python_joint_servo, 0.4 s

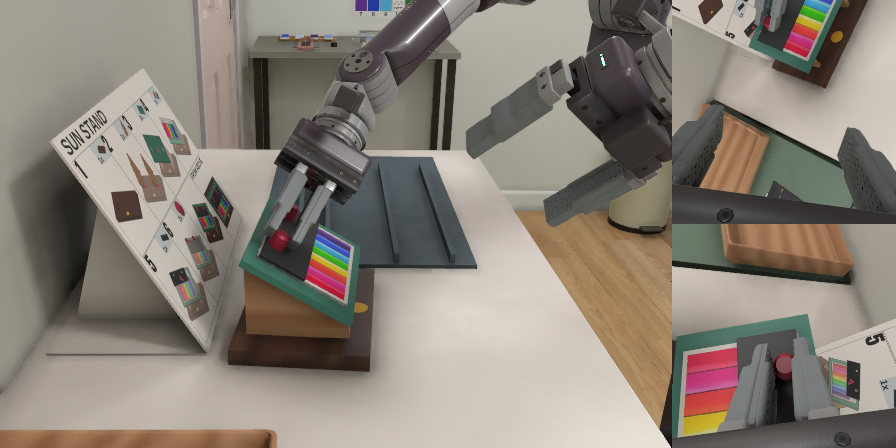R joints -20 59 29 36 -101 -19 -132, 698 117 135, 60 55 -59, 80 -31 52, 18. L joints 35 13 58 50 -123 -62 -168, 545 329 254, 54 -53 -66, -77 2 -64, 94. Torso joints 719. Base. Camera 861 832 443, -27 -88 -38, -96 29 1
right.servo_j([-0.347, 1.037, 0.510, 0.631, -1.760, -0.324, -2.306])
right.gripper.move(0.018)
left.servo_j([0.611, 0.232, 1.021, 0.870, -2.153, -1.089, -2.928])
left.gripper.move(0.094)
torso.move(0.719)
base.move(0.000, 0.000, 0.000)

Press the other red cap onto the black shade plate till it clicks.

right.servo_j([-0.348, 1.042, 0.470, 0.672, -1.802, -0.322, -2.265])
right.gripper.move(0.031)
left.servo_j([0.611, 0.226, 1.022, 0.873, -2.153, -1.089, -2.928])
